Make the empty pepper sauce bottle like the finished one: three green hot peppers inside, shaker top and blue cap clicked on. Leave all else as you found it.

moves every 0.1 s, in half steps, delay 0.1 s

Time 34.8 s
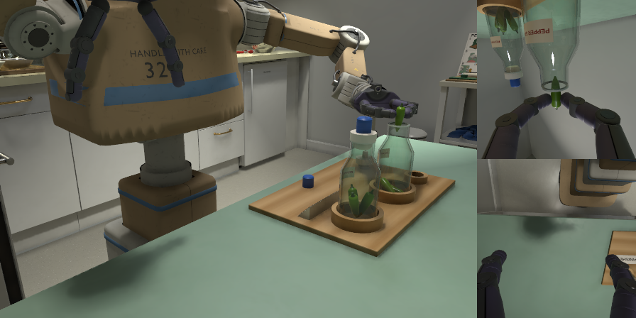C518 R466513375500600500568500573126t500426646i500574647e410438375 L569534420503500400600500503010t500513646i500487647e576510540

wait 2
Lt500498499i500503499
Lt500501500i500501500
Lt500502500i500498500
Lt500504500i500496500
Lt500511500i500489500
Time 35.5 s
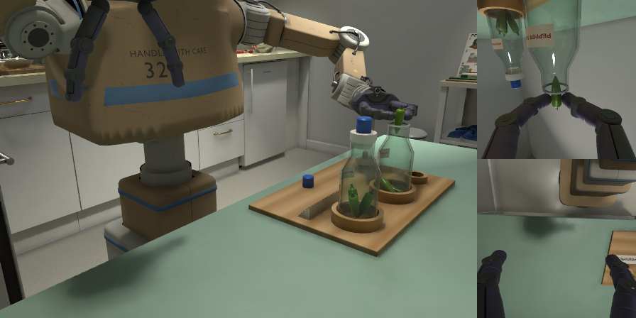C518 R466513375500600500568500573126t500426646i500574647e410438375 L569535420503500400600500503013t500515647i500485647e576510540

Lt500520500i500480500
Li500483500
Lt500510499
hold
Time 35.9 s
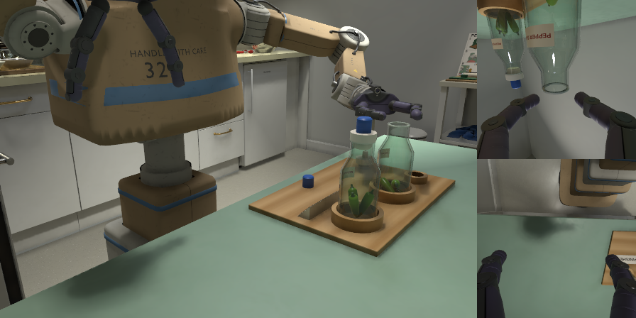C518 R466513375500600500568500573126t500426646i500574647e410438375 L569535420503500400600500503049t500534647i500468647e576510540

hold
L497494500502500499500
L498490501506502498500
L498486504513504494500
L498482513522508489500
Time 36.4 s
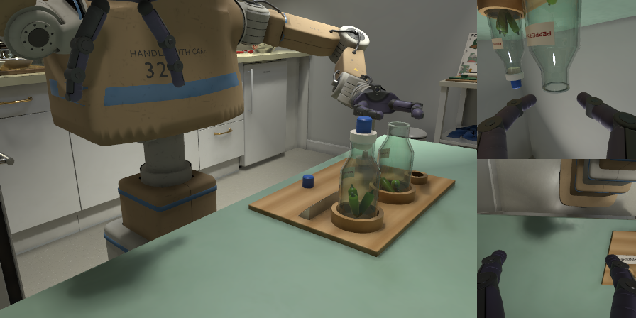C518 R466513374500600500568500573126t500426646i500574647e410438375 L569534420502502400600500502053t500535646i500466647e576509540

L496482520528510483500
L495488525532512482500
L495496528534512481500
L495500528535512483500
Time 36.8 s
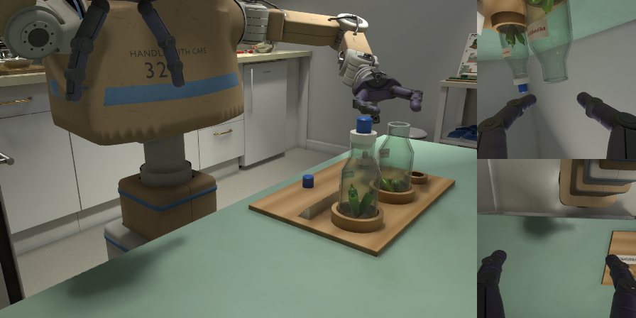C518 R466513375500600500568500573126t500426646i500574647e410438375 L568532423497520402599490495053t500535646i500465647e577499545

L495502525535512483500
L495502525534512484500
L494504524534514481500e502454487
L494506524534514481500e503452479
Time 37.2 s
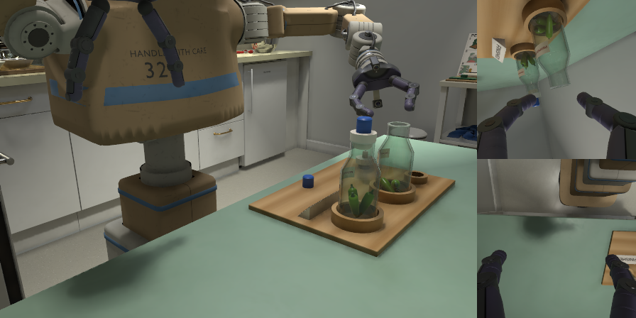C518 R466513375500600500568500573126t500426646i500574647e410438375 L568533429493543410597480483053t500535646i500465647e576491547

L494508524535512483500
L494510524535510483500
L496508522535512483500
L496510522535512483500
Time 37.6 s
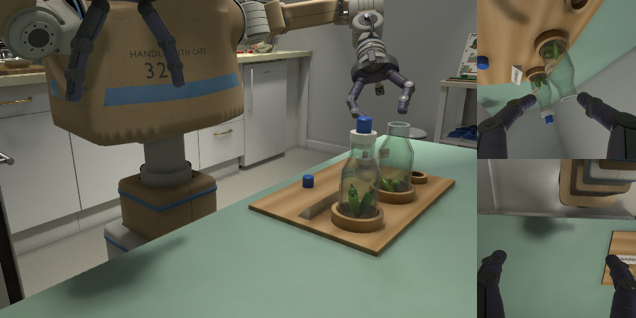C518 R466513375500600500568500573126t500426646i500574647e410438375 L567536434493563423591473469053t500535646i500465647e577482543

L496510522535512483500
L494510521532512482500
L494512521534512481500
L493512519534512481500
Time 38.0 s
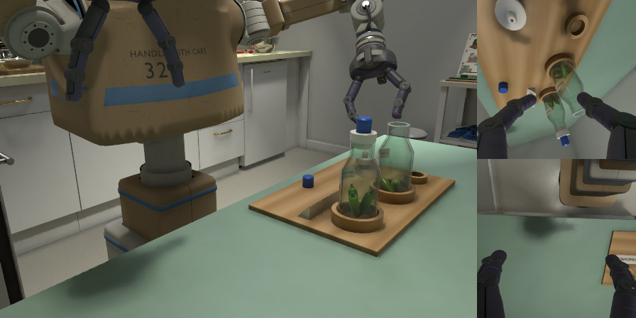C518 R466513374500600500568500573126t500426646i500574647e410438375 L567539439496580441585471455053t500535646i500465647e576474535

L493512519534512484500
L494512521532512482500e483460432
L494514521534512481500e480458432
L496514520534512481500
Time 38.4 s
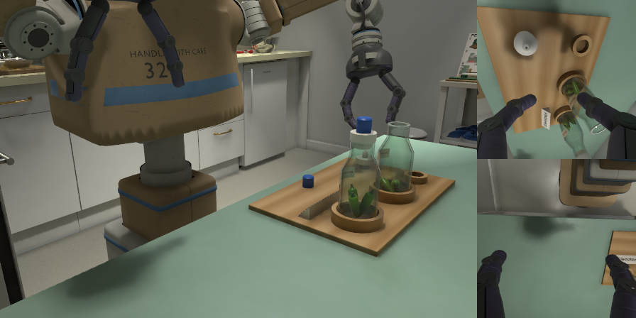C518 R466513374500600500568500573126t500426646i500574647e410438375 L566543444502592461577473441053t500535646i500465647e574466523

L495516518534512484500
L495518518535512483500
L495518518532512482500
L495518518532512482500
